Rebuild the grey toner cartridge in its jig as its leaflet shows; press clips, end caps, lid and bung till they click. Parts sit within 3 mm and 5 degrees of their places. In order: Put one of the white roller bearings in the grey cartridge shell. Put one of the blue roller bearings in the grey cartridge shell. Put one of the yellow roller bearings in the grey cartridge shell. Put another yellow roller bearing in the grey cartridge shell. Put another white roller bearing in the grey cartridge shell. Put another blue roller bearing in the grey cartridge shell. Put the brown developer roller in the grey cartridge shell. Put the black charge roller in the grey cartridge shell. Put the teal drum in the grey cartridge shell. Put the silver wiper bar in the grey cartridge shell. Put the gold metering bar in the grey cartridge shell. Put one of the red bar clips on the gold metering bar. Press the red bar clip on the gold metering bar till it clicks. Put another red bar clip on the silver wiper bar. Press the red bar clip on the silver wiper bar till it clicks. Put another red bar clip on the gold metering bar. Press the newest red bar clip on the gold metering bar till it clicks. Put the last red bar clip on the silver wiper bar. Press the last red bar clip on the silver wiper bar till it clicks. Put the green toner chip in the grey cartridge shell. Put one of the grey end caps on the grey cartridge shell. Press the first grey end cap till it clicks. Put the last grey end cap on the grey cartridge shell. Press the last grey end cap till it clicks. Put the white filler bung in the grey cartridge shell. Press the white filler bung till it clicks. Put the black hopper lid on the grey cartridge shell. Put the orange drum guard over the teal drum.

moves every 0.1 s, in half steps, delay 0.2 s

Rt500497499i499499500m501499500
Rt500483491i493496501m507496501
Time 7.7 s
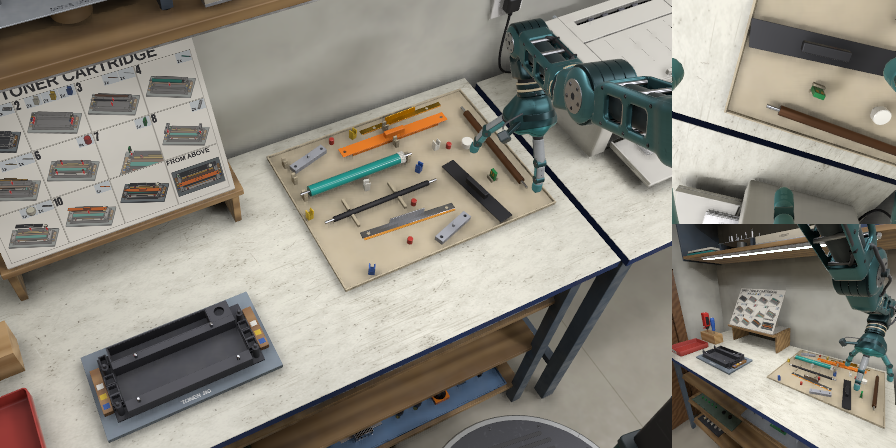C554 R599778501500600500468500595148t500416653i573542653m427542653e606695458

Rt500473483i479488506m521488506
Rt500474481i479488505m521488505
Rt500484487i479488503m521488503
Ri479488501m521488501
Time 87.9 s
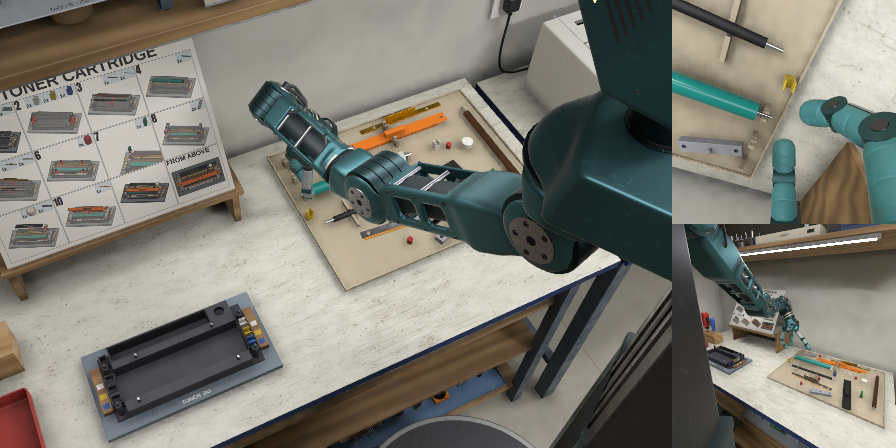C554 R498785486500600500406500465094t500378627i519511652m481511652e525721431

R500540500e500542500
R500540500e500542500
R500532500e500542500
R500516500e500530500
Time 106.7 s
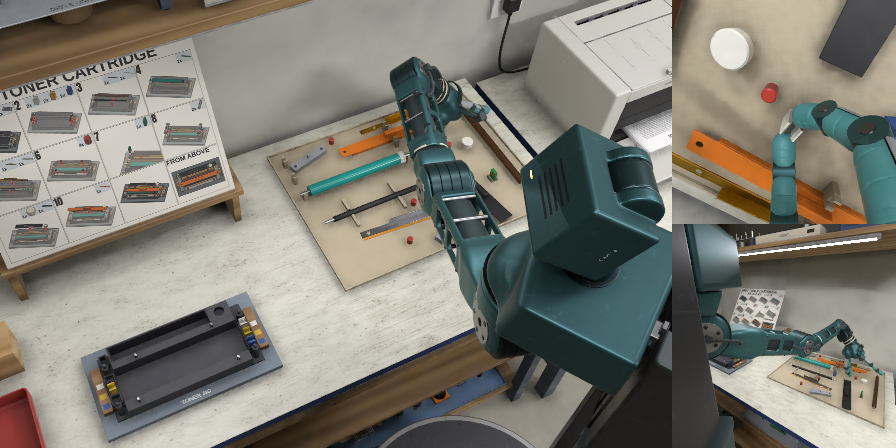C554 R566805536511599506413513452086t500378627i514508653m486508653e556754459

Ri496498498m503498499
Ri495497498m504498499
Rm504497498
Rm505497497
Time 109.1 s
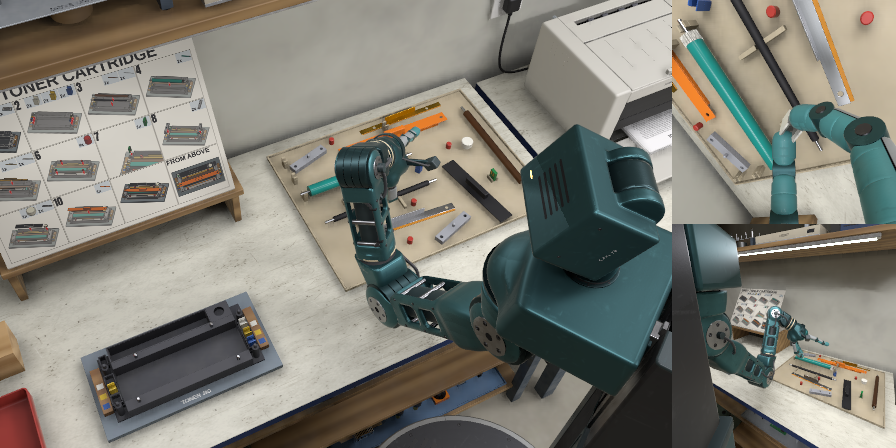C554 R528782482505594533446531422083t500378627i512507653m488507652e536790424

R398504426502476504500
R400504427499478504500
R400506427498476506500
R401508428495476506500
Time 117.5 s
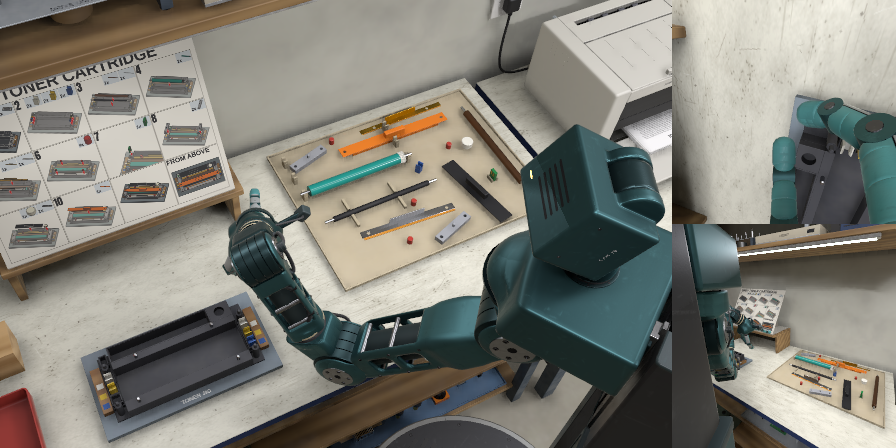C554 R476782440491596528504528404091t500378627i517510653m483510652e515788397

R597500580504518495500
R596502579501518498500
R595506581498518499500
R593508583494520498500
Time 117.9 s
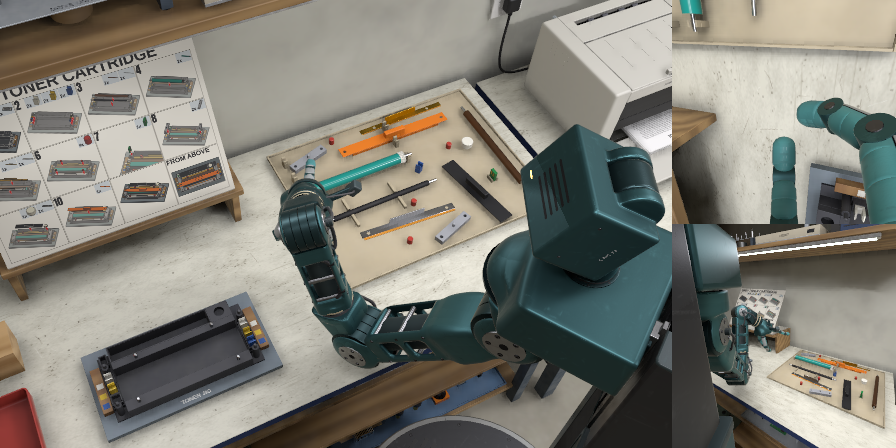C554 R498781457497595532492532405091t500378627i517510653m483510652e523791407

R593512587491520499500
R589518589487520501500
R586524589483522503500
R582528591476526505500
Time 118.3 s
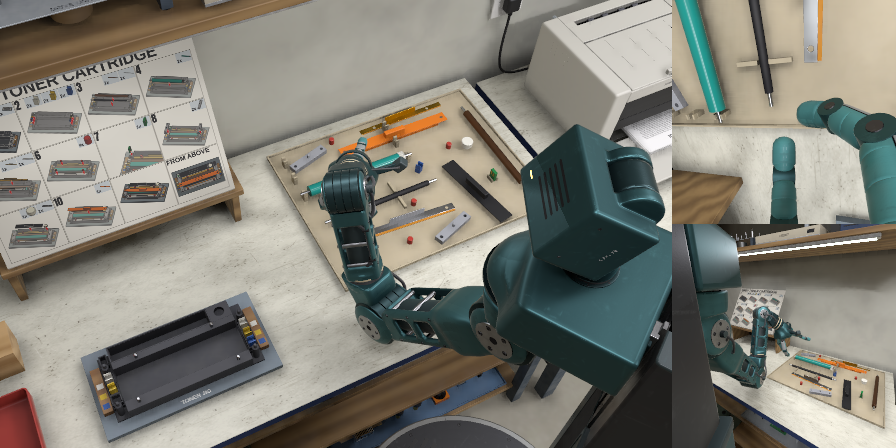C554 R518783474501596528479527406091t500378627i517510653m483510652e534792420

R580532595471530506500
R574528598475530504500
R565520601480526503500
R559516602490522503500
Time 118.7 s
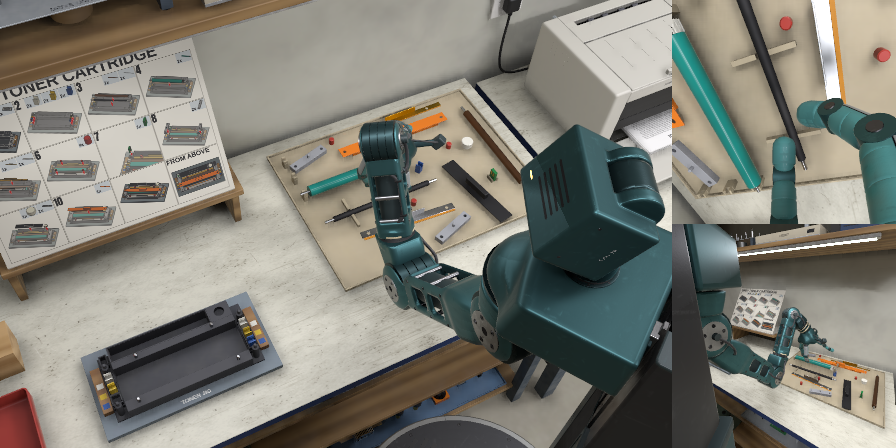C554 R535788491502599513463513408091t500378627i517510653m483510652e546786435

R556516600499518502500
R545522577502512501500
R528528547502508501500
R512522521
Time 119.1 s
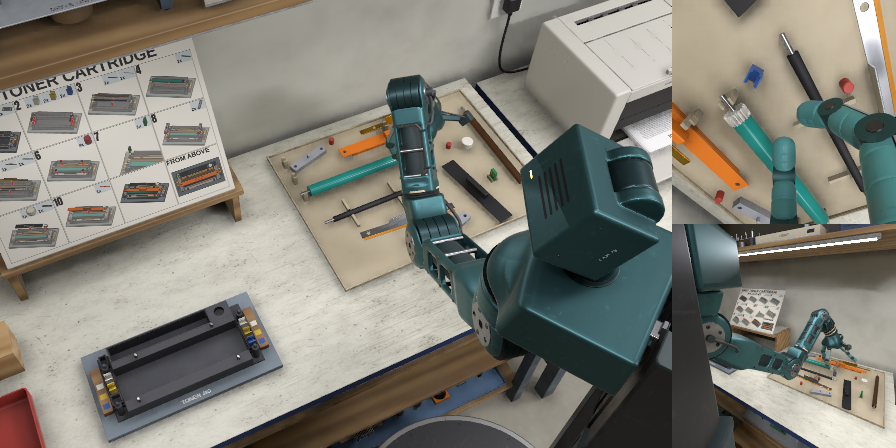C554 R551794514500600499445499416091t500378627i517510653m483510652e554775448

hold
hold
hold
hold
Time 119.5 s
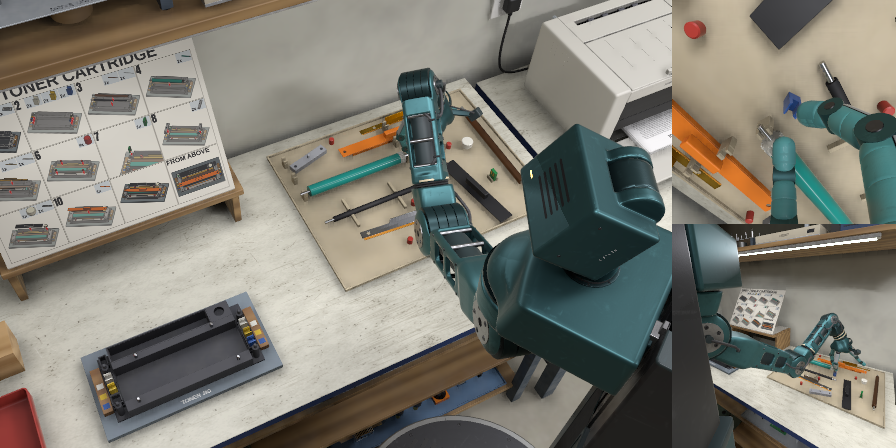C554 R556798520499600499442499418091t500378627i517510653m483510652e557773450

hold
R498500499
hold
hold
Rt500505506
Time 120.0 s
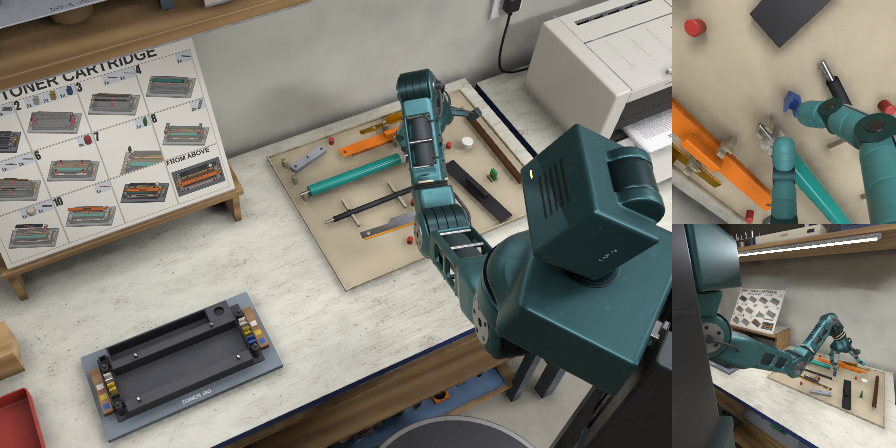C554 R555798520500600500443500418091t500378627i517510653m483510652e557773450

Rt500500501
hold
Rt500499499
Rt500499499
Rt500499499
Rt500501500
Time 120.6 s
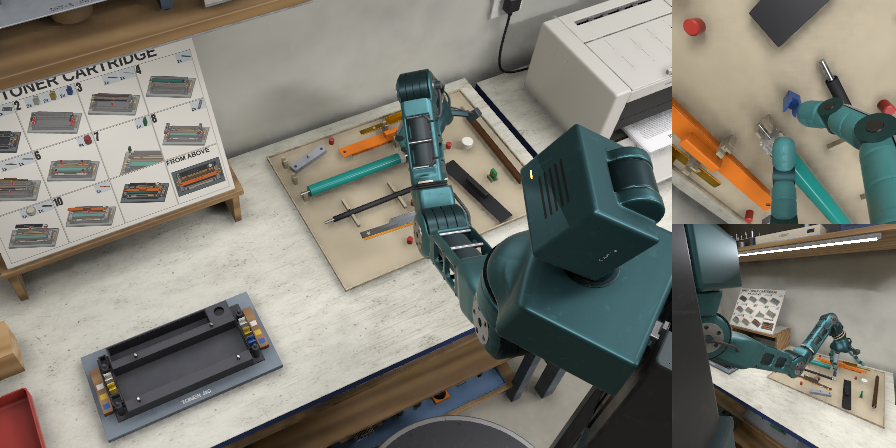C554 R555798520500600500443500418091t500379628i517510653m483510652e557773450

Rt500501500
Rt500500499
Rt500495495
Rt500494494
Rt500495495
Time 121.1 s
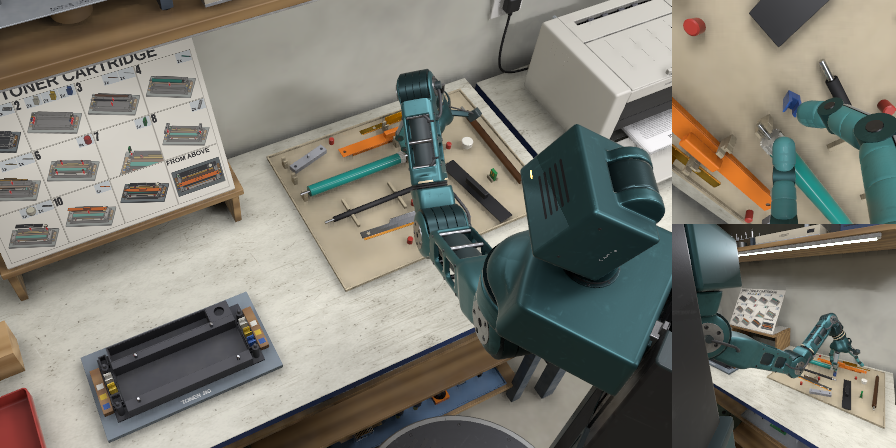C554 R555798520500600500443500418087t500384633i517510653m483510652e557773450

hold
hold
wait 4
R501512498501498498500
R502522497501494498500
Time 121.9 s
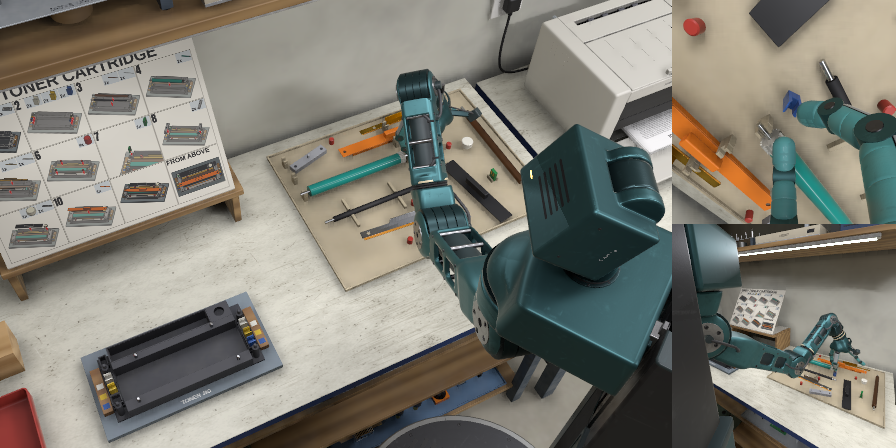C554 R555798520500600500443500418091t500378627i517510653m483510652e557773450

R502528497
R501528498500498500500
R500526500
R500516500
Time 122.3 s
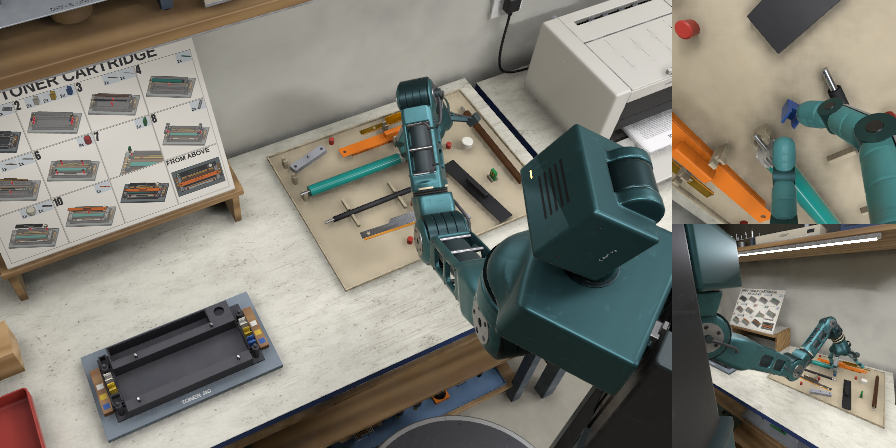C554 R556802520500600500445501417091t500378627i517510653m483510652e557776448

R500506500
hold
hold
Ri495497500m505497500
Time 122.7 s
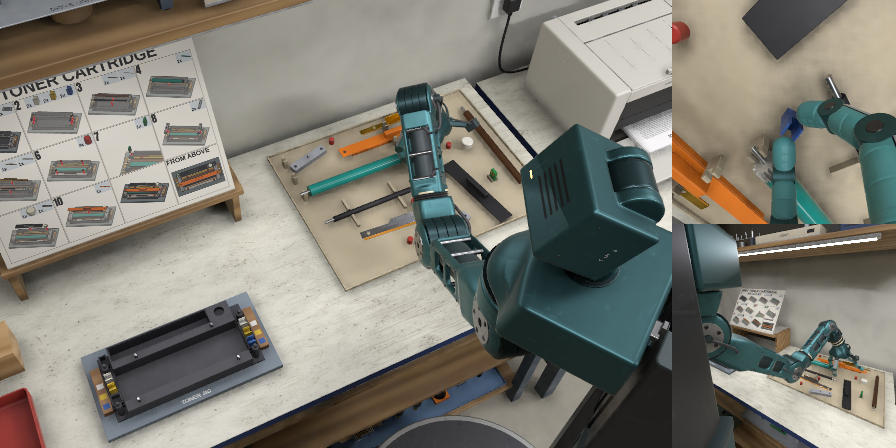C554 R556805520500600500445500417091t500378627i517510653m483510652e557777447

hold
hold
hold
Rm502499500
Ri497498499m503498499
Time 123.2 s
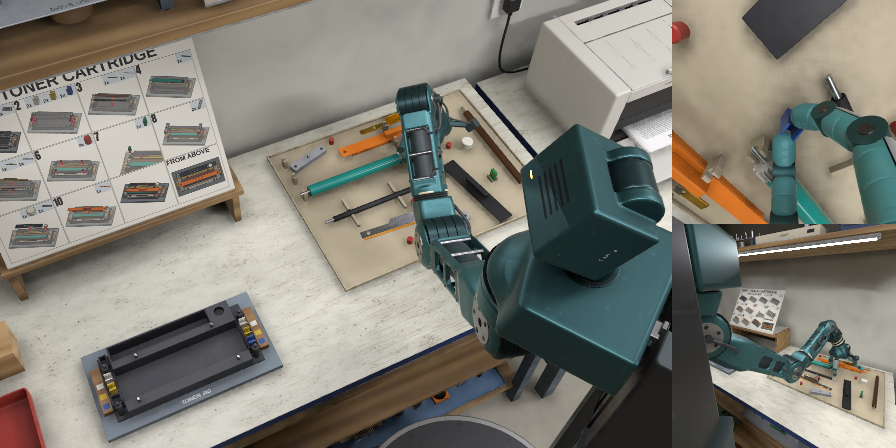C554 R556805520500600500445500417085t500378627i513508653m487508653e557777447

Rm504498499
Ri496497498
Ri495497498m504498498
hold
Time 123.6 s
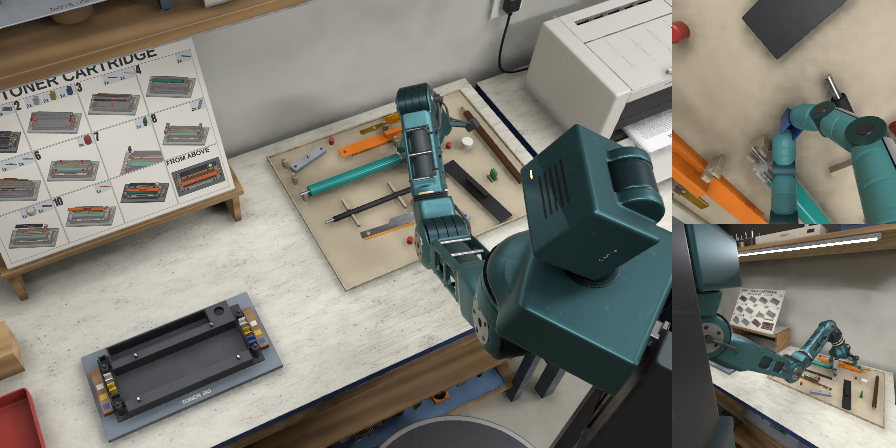C554 R556805520500600500445500417084t500378627i513507653m488507653e557777447

Ri495497497
hold
R500498500
R500486500
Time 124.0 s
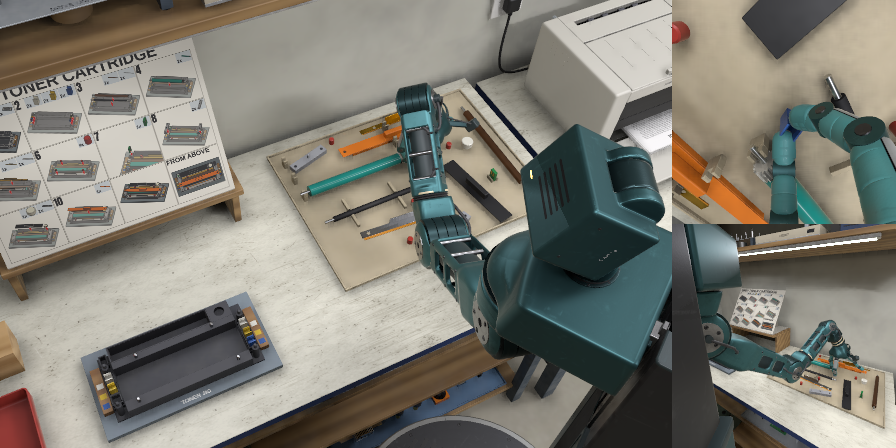C554 R556805520500600500445500417083t500378627i512507652m488507653e557777447

R497468498500498500500
R487440488500496500500
R473422473502492501500
R451432445500486503500
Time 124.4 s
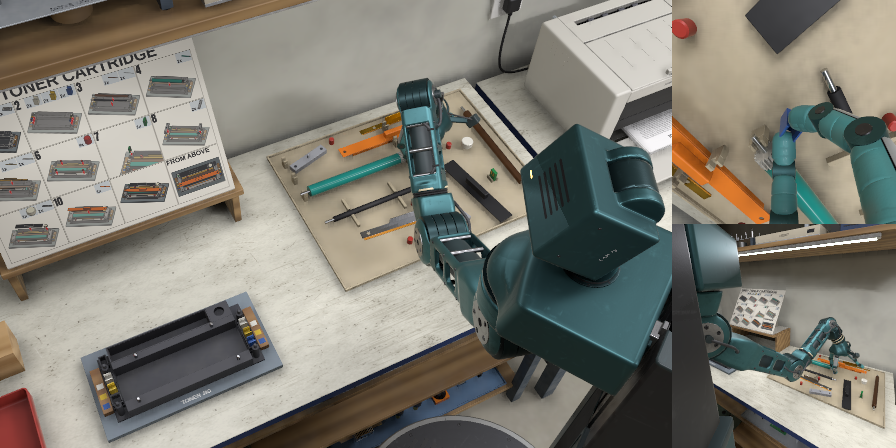C554 R555801519500600500446500416083t500378627i511507652m487507653e557776448

R431450418500482503500
R419468404509478501500
R414476403519472501500
R413478402525468503500
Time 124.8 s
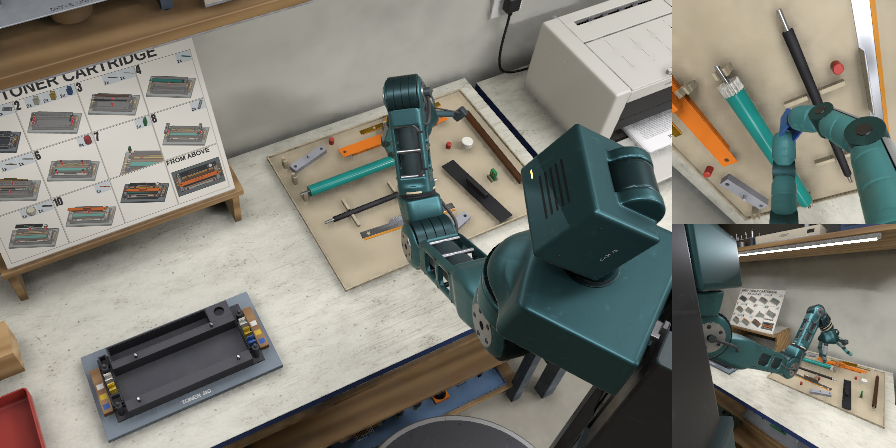C554 R543787507498600503455502411083t500378627i511507652m487507653e551776446

R416476402528468503500
R420474400528468503500
R421474398525470503500
R421478398521472505500
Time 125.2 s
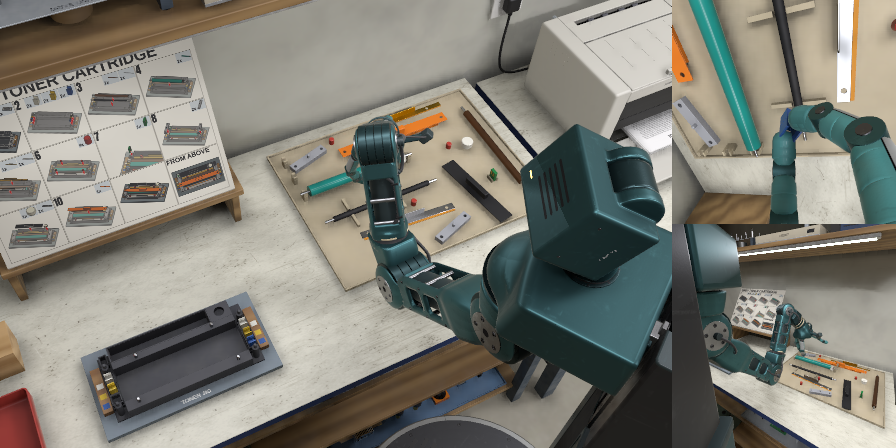C554 R524782487495597522476520405083t500378627i511507652m487507653e541786433

R419482397515472506500
R418488399511474505500
R416494402505476506500
R413498405501476506500
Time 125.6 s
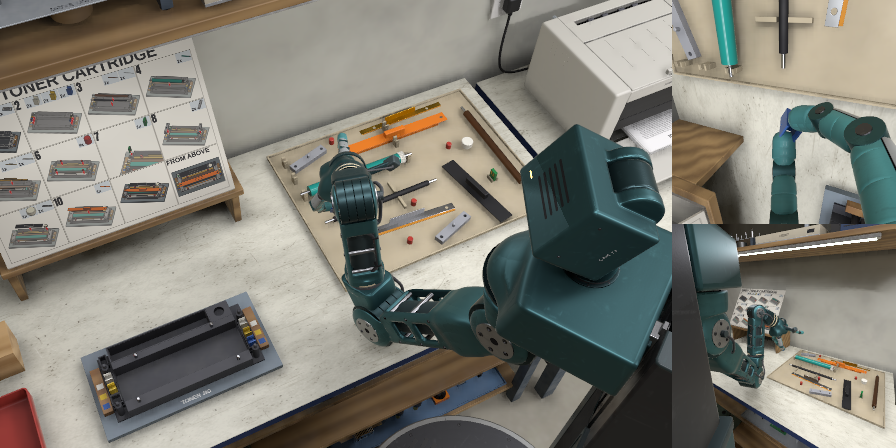C554 R507777466485593535495534406083t500378627i511507652m487507653e531792417

R411502408496476505500
R410506410492478504500
R407510410488478503500
R407512413486480502500
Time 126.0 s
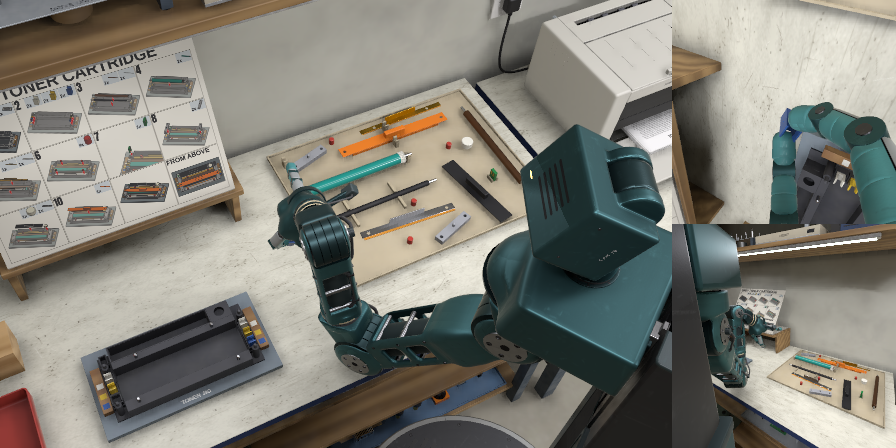C554 R487777446476592532510535407083t500378627i511507652m487507653e523793404

R407514413484482501500
R409516411483482500500
R409518411482484497500
R411520411480486493500
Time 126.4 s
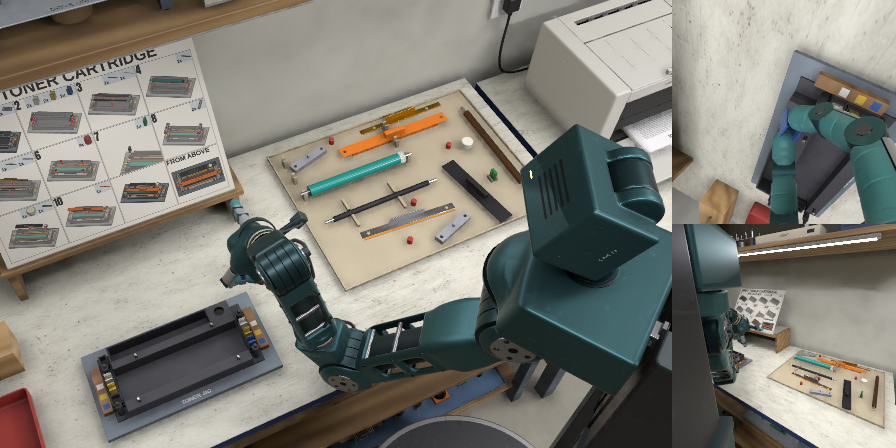C554 R467780427472594519523526406083t500378627i511507652m487507653e516790394

R413522409479488488500
R416522405479490485500
R419522404480492483500
R411514415487492488500
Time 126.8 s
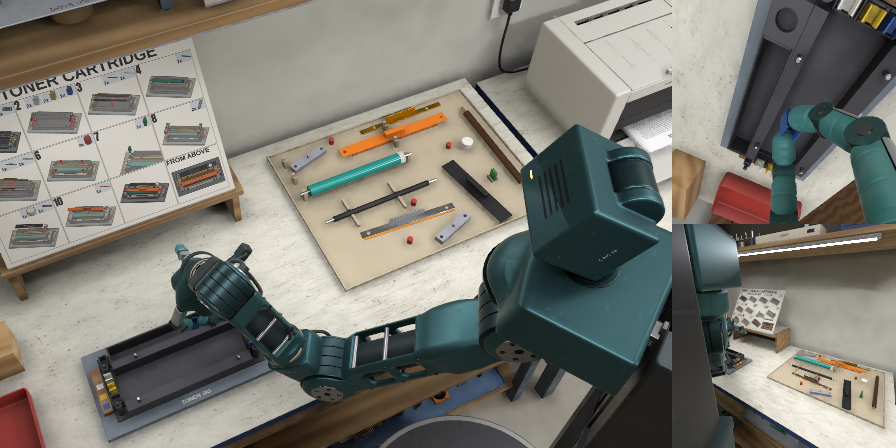C554 R447784408478598502533510406083t500378627i511507652m487507653e508783387

R400508427494490498500
R401518433498488503500
R411532438498488503500
R445542460
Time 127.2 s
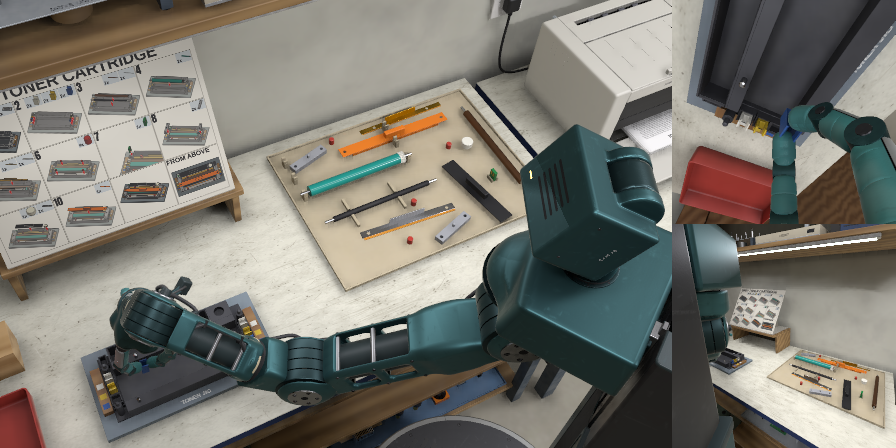C554 R427788390485599493540500408083t500378627i511507652m487507653e498770379

R476544485499498504500
R494530498
R499510502
hold
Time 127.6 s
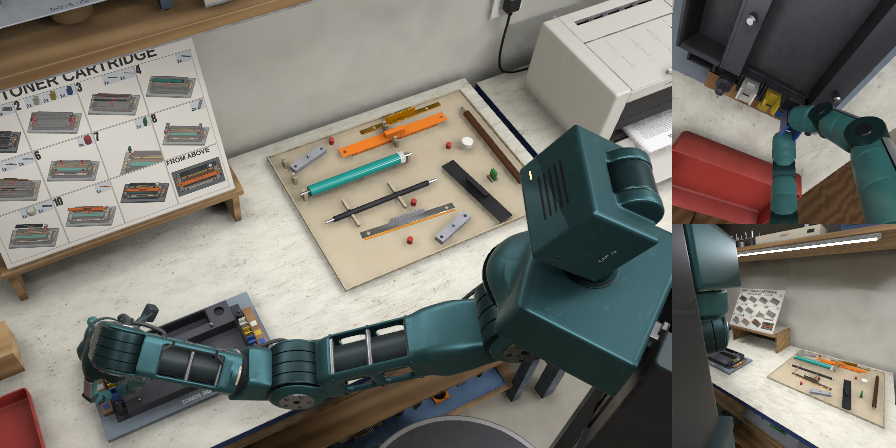C554 R417796383485599492544499410083t500378627i511507652m487507653e494764375

hold
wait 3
R502500501
hold
hold
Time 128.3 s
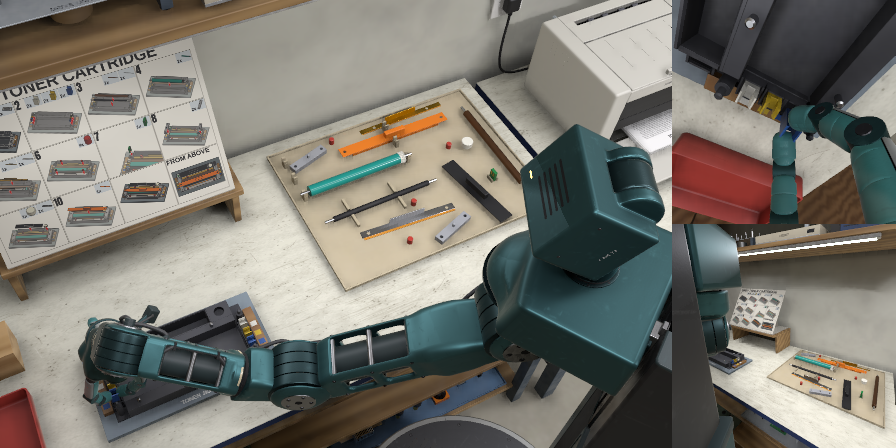C554 R417797383484598492544500410083t500378627i511507652m487507653e495765375

hold
R502502504494502508500
R505504504492506514500
R505506504495504511500
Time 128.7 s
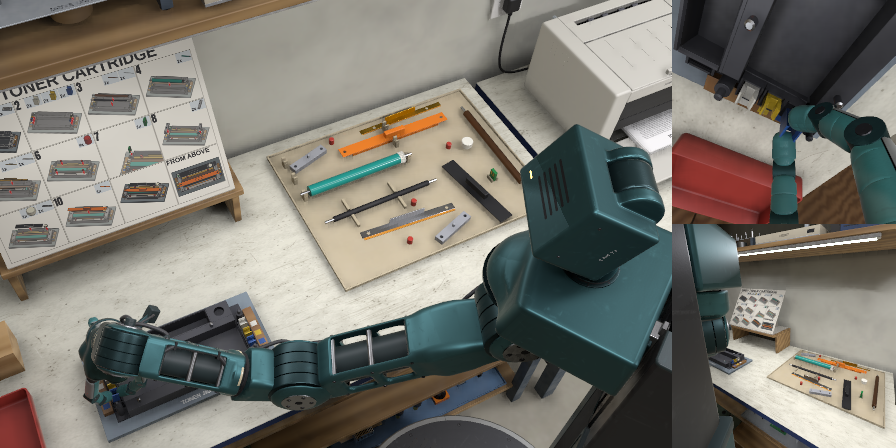C554 R417797383484598492544500410083t500378626i511507652m487507653e495766375

R502504501496502505500
R502504501
R503504502
R503502502502500497500
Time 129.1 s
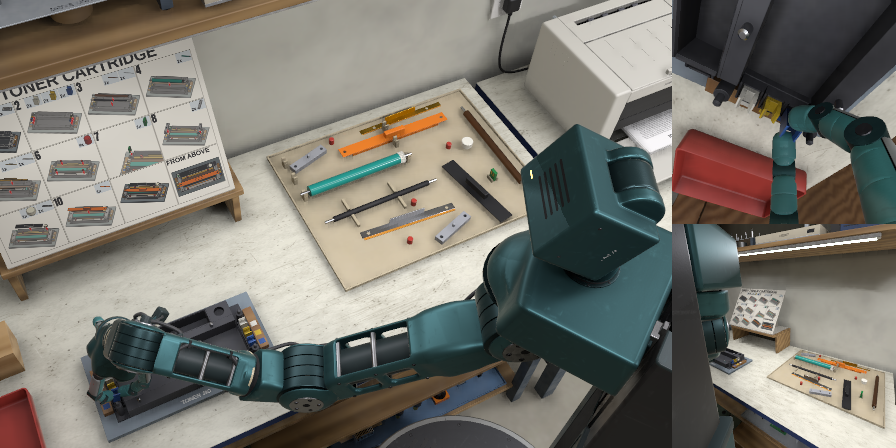C554 R418798384476596488541499409083t500378626i511507652m487507653e498771377

R500504500505500494500
R495506496508500486500
R491508496510500480500
R491508496511500478500
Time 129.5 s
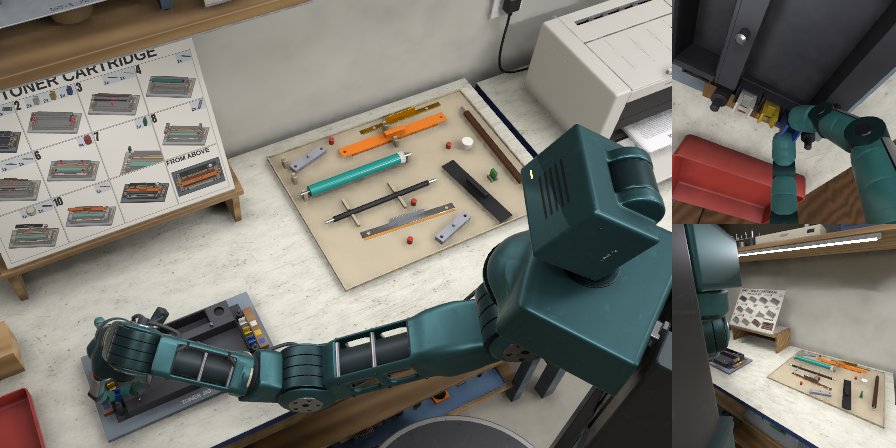C554 R418798384479597489541499409083t500378626i511506652m487507653e497770376

R494508495511500481500
R497502498508500489500
Ri502501501m501500500
Ri503501502m501499499
